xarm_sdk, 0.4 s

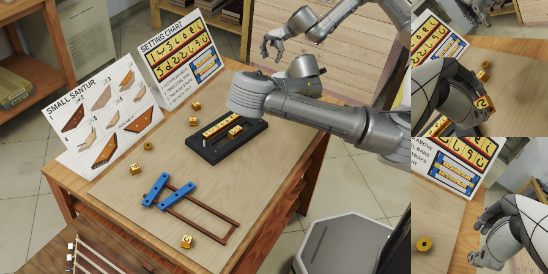R 623 -257 963, 0 0 -100, 96 -29 0, 40, tips 14 23 134, 26 79 135, 7 79 135, -11 43 71. L 499 -64 930, 0 0 -100, -86 52 0, 21, tips 16 -33 134, 26 -70 135, 7 -70 135, -11 -45 61. Base. Camera 163 1063 1843, 36 -62 -70, -86 -50 0
right.set_servo_cartesian([623.4, -257.4, 962.6, 179.9, 0.2, 73.0])
right.set_gripper_position(331)
right.move_thumb(14.0, 22.5, 134.2)
right.move_index(25.7, 78.9, 135.3)
right.move_middle(7.3, 79.5, 135.2)
right.move_ring(-10.7, 43.1, 71.2)
left.set_servo_cartesian([498.8, -64.0, 929.7, 179.7, 0.1, -121.2])
left.set_gripper_position(168)
left.move_thumb(15.8, -33.4, 133.5)
left.move_index(25.5, -70.0, 134.7)
left.move_middle(6.8, -70.1, 134.8)
left.move_ring(-10.7, -45.1, 61.2)
base.move(0.0, 0.0, 0.0)

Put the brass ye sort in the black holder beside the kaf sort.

right.set_servo_cartesian([623.3, -257.2, 962.7, 179.8, 0.3, 73.0])
right.set_gripper_position(332)
right.move_thumb(13.8, 22.9, 134.0)
right.move_index(25.6, 79.2, 135.2)
right.move_middle(7.2, 78.8, 135.2)
right.move_ring(-10.8, 43.3, 70.9)
left.set_servo_cartesian([522.2, -13.9, 930.2, 179.5, -0.2, -158.5])
left.set_gripper_position(45)
left.move_thumb(17.1, -52.6, 126.6)
left.move_index(24.2, -59.8, 131.7)
left.move_middle(6.5, -60.9, 131.5)
left.move_ring(-10.7, -46.1, 60.2)
base.move(-0.1, 0.1, 0.0)
